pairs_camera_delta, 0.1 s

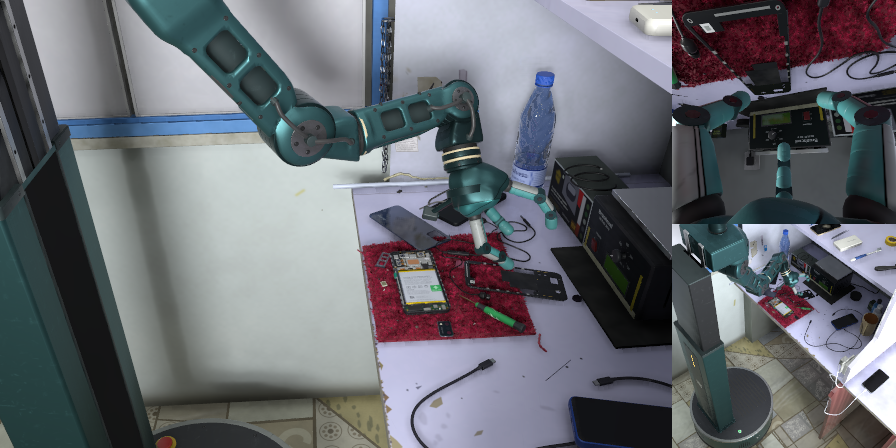R 299 21 979, 68 67 30, 54 -73 41, 87, tips 0 -52 152, 45 26 152, -45 26 152. Camera 628, -2 -84 -54

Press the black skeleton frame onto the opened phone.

position x=+20 y=+18 z=-9 rotation rx=-2.3 ry=-5.9 rz=+1.0 grip=+1 thumb thumb_x=+0 thumb_y=+0 thumb_z=+0 index index_x=+1 index_y=+0 index_z=+0 middle middle_x=-1 middle_y=+0 middle_z=+0
